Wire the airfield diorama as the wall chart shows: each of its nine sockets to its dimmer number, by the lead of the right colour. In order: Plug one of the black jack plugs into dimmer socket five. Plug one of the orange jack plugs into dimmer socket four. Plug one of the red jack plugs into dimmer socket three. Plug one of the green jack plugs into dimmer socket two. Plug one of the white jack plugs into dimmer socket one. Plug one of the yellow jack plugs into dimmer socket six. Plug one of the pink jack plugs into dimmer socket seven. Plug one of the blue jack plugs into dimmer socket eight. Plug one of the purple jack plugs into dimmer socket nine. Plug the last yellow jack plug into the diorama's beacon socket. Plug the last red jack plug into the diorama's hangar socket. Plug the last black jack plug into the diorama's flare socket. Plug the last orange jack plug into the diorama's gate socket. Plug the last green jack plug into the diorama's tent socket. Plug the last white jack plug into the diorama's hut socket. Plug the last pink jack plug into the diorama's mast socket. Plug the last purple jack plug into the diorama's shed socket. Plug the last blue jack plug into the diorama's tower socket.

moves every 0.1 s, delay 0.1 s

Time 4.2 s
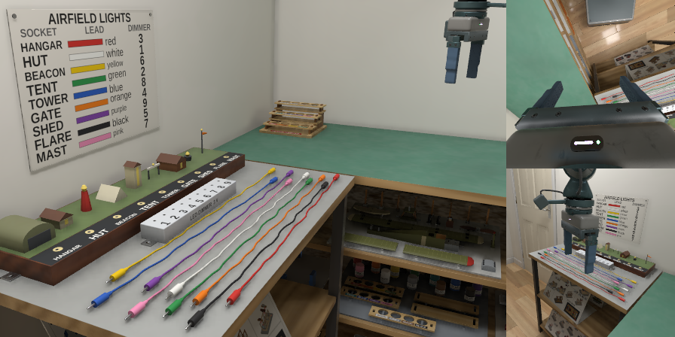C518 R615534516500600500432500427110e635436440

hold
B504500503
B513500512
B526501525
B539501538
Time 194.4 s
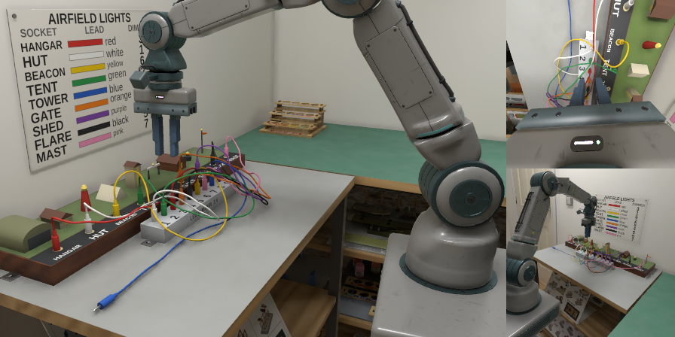C518 R458566476497600494403499526020e540487450

R491502442480505506500
R492505442480505506500
R493509443480505507500
R493517447480505507500
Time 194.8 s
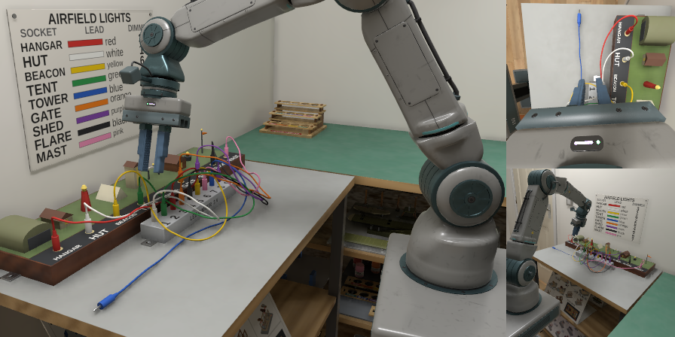C518 R455567451488593467406499533020e543486449

R494525452481505507500
R493534458481505508500
R495538463482505508500
R496538468484504507500
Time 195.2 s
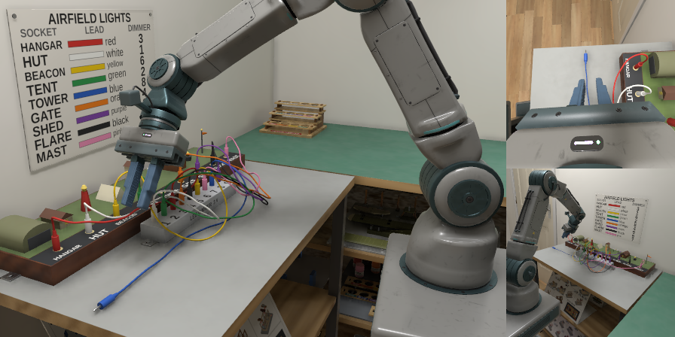C518 R452576431476579444408499539020e541487450

R496535472486504507500
R497530477489503505500
R498524484493502503500
R499513492
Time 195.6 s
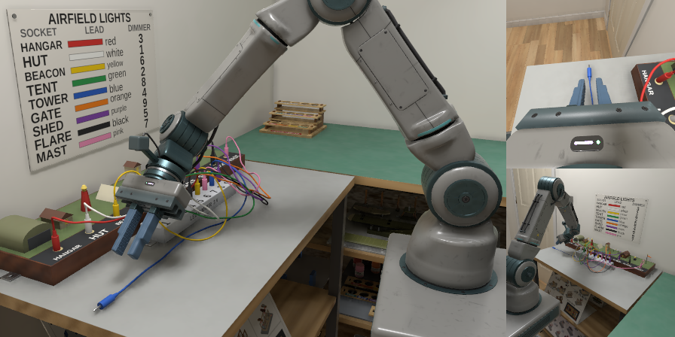C518 R450591418466564431410499543020e533492455

hold
R500500500
hold
hold
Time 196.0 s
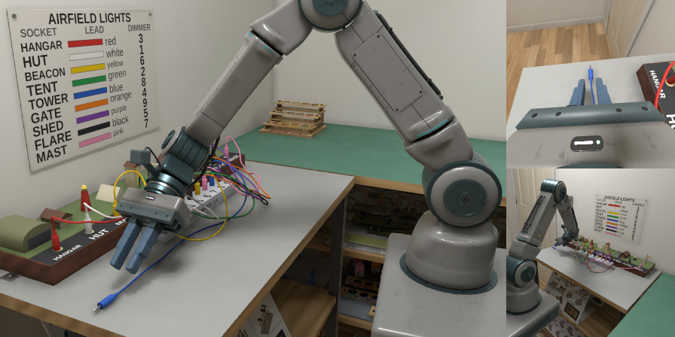C518 R450594416465561429410499544020e531494456

hold
R496504491
R492508483500501500500
R491512480
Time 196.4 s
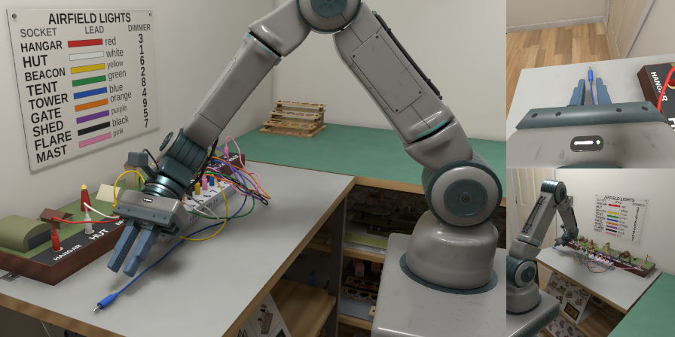C518 R449595414465562429410499544020e530495456

R493513484
R495513489
R496512493
R498509497
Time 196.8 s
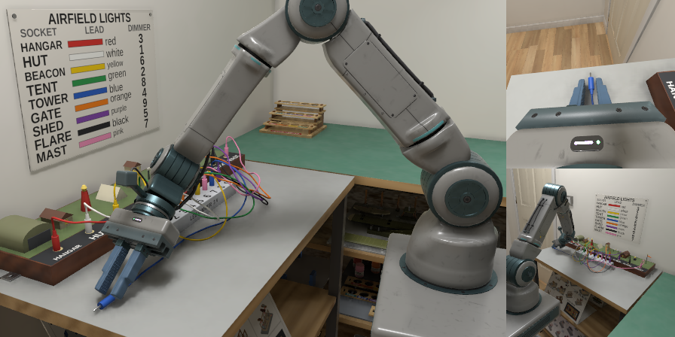C518 R446600408464562430411499545020e526498454

R500505499
R500502500
hold
hold
R500502500500500500480
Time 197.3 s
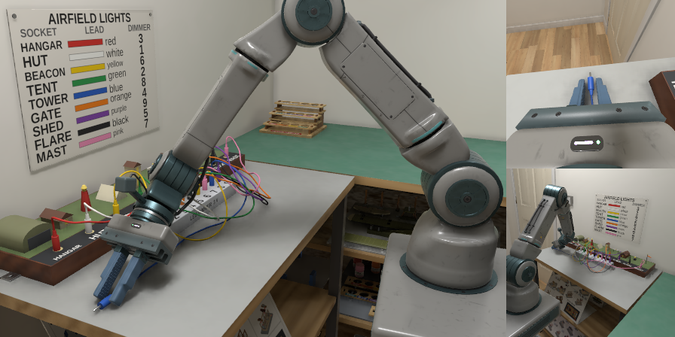C518 R446602407464561430411499545020e524500454

hold
hold
hold
R500494503501500499500
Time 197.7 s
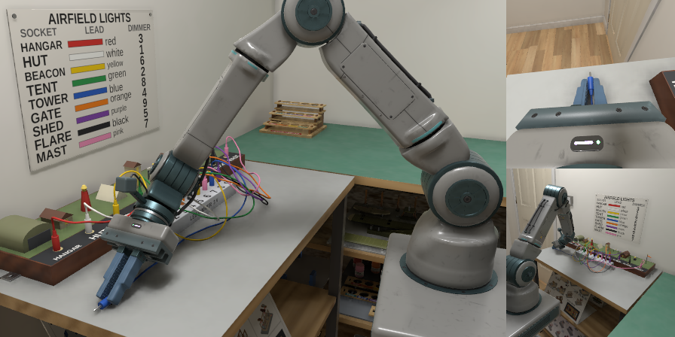C518 R446602407464561429411499545011e524500454

R499479509503500499500
R499464513507498497500
R499456516511497495500
R497453517514496493500
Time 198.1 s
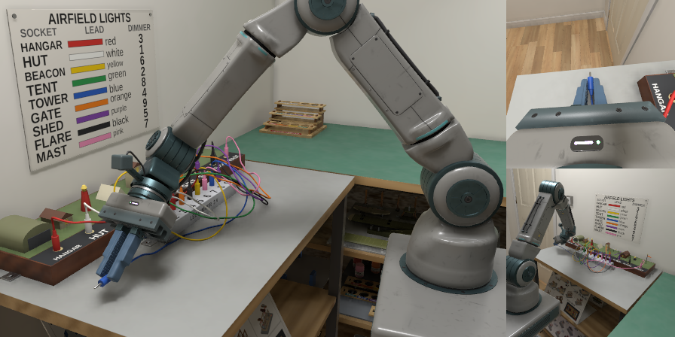C518 R446592411467567433410499543010e529495452

R497452517515496493500
R498453520516496493500
R497455525517496493500
R496462534518496493500
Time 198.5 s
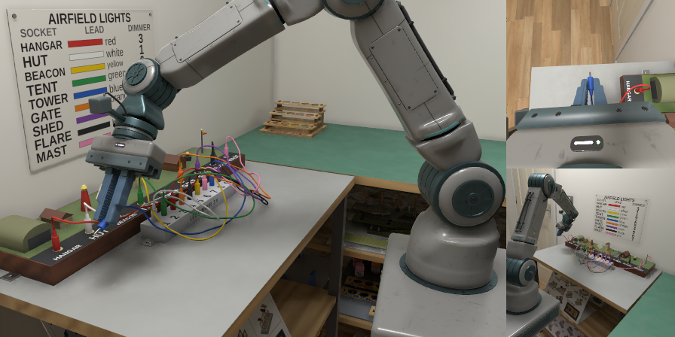C518 R445572419478583448408499538010e537489445

R495472543518495493500
R495483551519495493500
R495492556520495493500
R495497557521495493500
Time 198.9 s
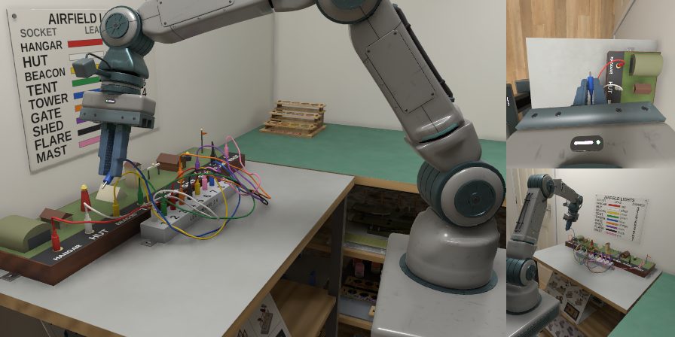C518 R443561438489595471405499532010e536490443

R495498558521495493500
R495498558521494494500
R495498559522494494500
R495498559523494494500
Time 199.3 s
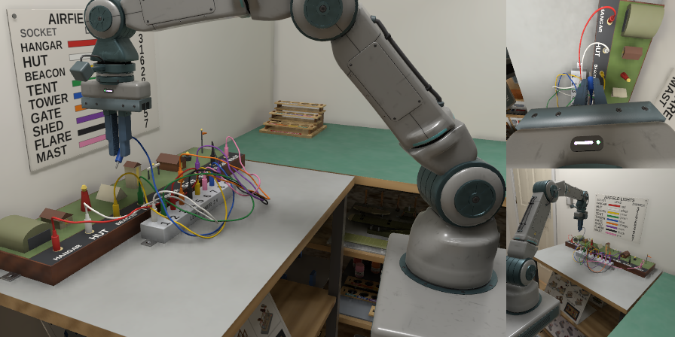C518 R441560462499600500403499525010e528496444

R496499559523495495500
R500501558522494496500
R507503558522494496500
R513510553523494496500
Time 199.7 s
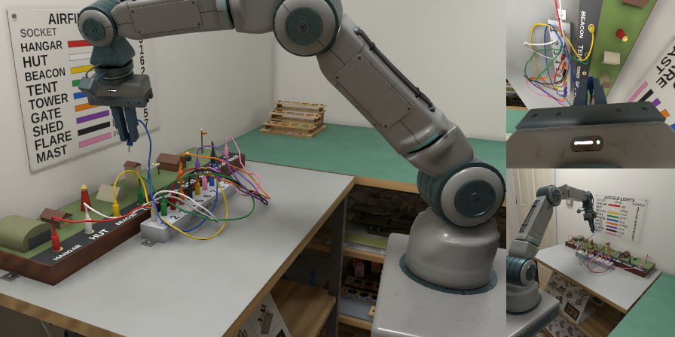C518 R440559487505595532401499517010e522501444

R517519546522495497500
R516531533519495497500
R510542518513496498500
R505546506508498499500
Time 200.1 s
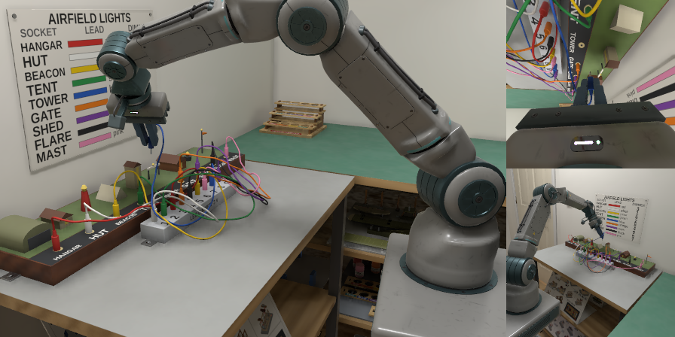C518 R446568504506581558401500510010e523500441

R505542500
R507533497
R510522495
R509513495
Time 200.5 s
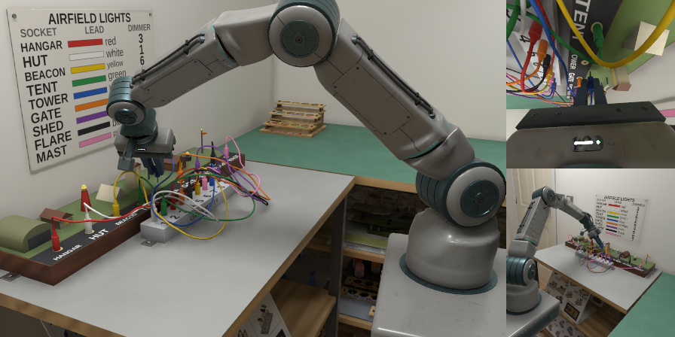C518 R448584504506578562400500510010e520504436

hold
hold
hold
hold
hold
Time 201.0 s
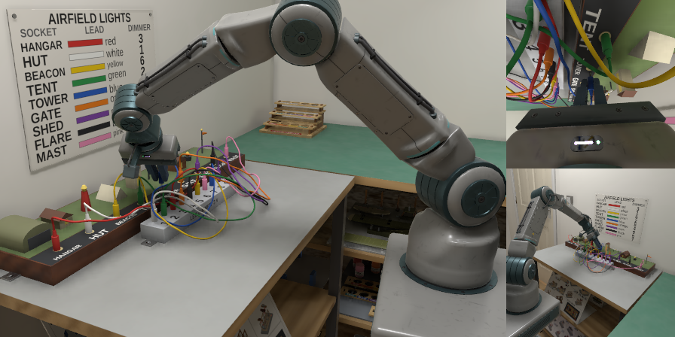C518 R450586503506578562400500509010e520503435

R500501500
R500504500
R500506500500499499500
R500506500
R500506501500500500500
